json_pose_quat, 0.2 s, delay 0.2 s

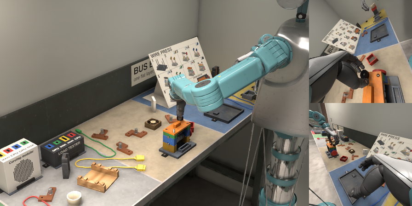R 333 -173 192, -29 50 -82, 87 50 0, 72, tips 15 3 124, 24 90 126, 7 90 125. L 395 277 136, -1 1 -100, -57 82 1, 31, tips 16 -24 125, 24 -70 125, 6 -70 125. Base. Camera -530 1637 1002, 55 -71 -44, -78 -62 1
{"right": {"position": [0.333, -0.173, 0.192], "rotation": [0.261, -0.477, -0.825, -0.152], "gripper": 0.072, "thumb": [0.015, 0.003, 0.124], "index": [0.024, 0.090, 0.126], "middle": [0.007, 0.090, 0.125]}, "left": {"position": [0.395, 0.277, 0.136], "rotation": [0.002, 0.300, -0.954, -0.004], "gripper": 0.031, "thumb": [0.016, -0.024, 0.125], "index": [0.024, -0.070, 0.125], "middle": [0.006, -0.070, 0.125]}, "base": [0.000, 0.000, 0.000]}

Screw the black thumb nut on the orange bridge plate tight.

{"right": {"position": [0.333, -0.174, 0.192], "gripper": 0.073, "index": [0.024, 0.091, 0.126]}, "left": {"position": [0.394, 0.275, 0.137], "rotation": [0.002, 0.587, -0.809, -0.001], "gripper": 0.032, "middle": [0.006, -0.069, 0.125]}}
